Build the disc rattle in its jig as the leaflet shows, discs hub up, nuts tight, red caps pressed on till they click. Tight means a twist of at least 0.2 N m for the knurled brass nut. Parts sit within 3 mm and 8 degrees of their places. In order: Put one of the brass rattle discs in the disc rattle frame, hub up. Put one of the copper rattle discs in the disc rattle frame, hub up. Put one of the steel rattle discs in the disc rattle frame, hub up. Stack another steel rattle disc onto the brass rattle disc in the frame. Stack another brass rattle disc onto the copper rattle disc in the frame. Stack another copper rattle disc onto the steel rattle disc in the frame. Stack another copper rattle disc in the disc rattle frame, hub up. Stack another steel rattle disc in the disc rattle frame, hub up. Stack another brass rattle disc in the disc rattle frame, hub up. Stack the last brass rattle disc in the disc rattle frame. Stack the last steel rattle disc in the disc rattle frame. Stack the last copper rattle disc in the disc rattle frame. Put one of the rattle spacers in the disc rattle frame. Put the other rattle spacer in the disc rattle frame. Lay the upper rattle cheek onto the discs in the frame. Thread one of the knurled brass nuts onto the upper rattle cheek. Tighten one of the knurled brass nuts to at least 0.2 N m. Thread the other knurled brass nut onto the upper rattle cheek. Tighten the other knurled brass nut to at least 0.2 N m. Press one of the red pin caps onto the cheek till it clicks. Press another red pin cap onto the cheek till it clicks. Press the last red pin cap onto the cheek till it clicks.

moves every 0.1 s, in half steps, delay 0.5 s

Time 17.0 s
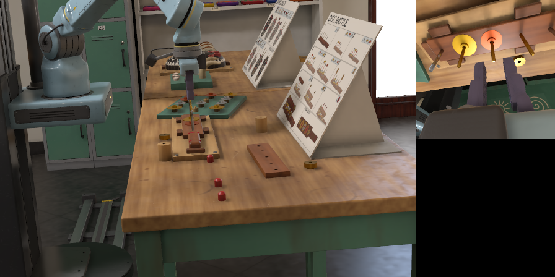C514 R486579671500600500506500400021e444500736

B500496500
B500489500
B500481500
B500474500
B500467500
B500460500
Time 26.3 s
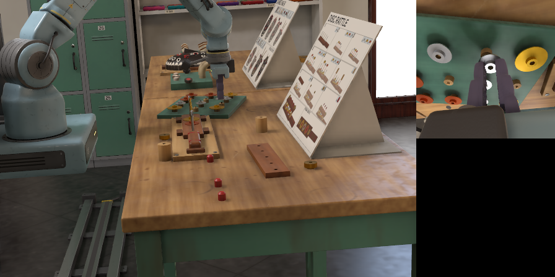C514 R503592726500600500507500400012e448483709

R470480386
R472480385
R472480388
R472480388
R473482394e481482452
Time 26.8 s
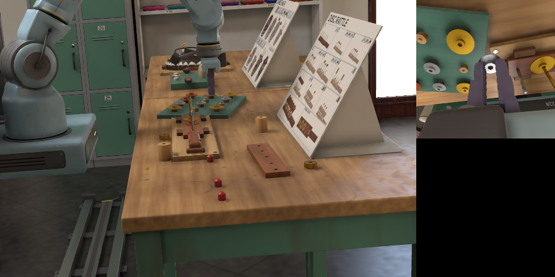C514 R496584699500600500507500400012e443471692

R475488407
R481500432
R490510458
R497508482
hold
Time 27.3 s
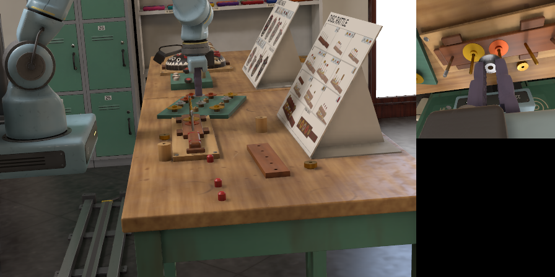C514 R489579668500600500507500400012e438464676

R500500500
R501500502500502500500
hold
R500500500
R500502500
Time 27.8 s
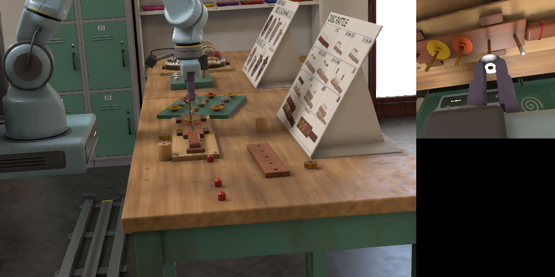C514 R486580658500600500507500400012e438464671

R496510501
R494516502
R496518501
R499516498
hold
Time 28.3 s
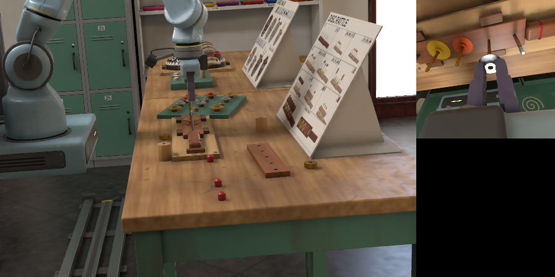C514 R486580658500600500506500400012e438464671

hold
hold
R501500502
hold
hold
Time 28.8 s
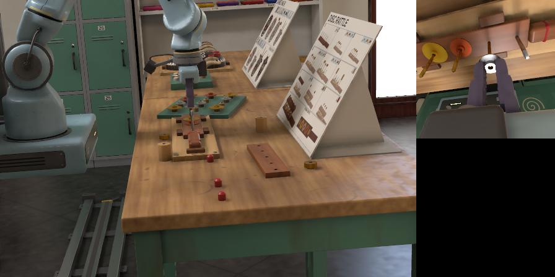C514 R485584658500600500506500400012e441465671

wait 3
R500520500
R500542500
R501552502
R500548500
R498536501
R499522498
R500510500
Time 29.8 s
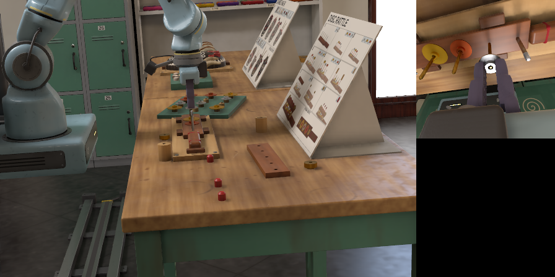C514 R485587658500600500506500400012e445468670

hold
hold
hold
R500500500500500500510
R500500500500500500509
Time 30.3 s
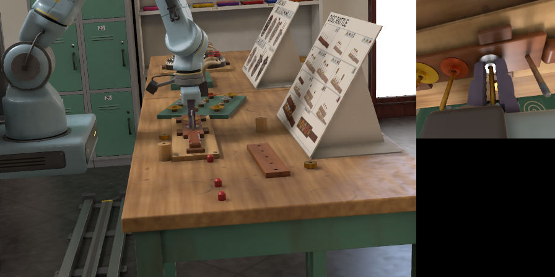C514 R485596658500600500506500400012e451472669

hold
hold
hold
hold
R500472503
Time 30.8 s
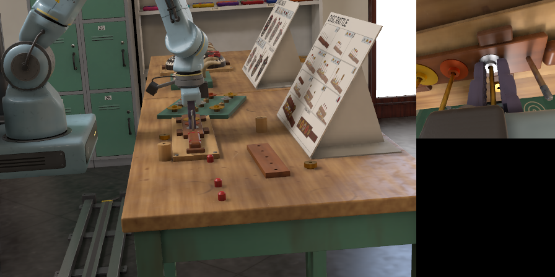C514 R486597658500600500506500400022e451472669

R499444506
R499428508
R500426514
R501438536
R504458564
R507484593
R508504615
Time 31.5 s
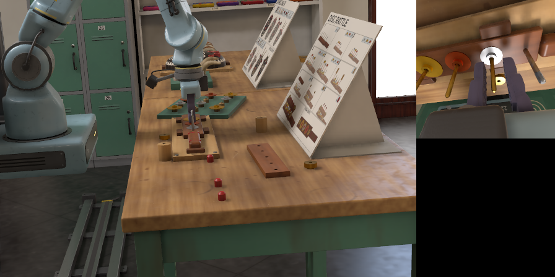C514 R485589659500600500506500400021e443467671

R508514625
R508520625
R508522625
R508524625e507528576
R508524625
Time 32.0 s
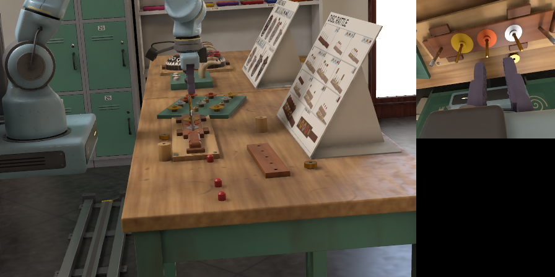C514 R486577675500600500506500400021e435463681

R507522623
R507524613
R506526599
R505528565
R502528533
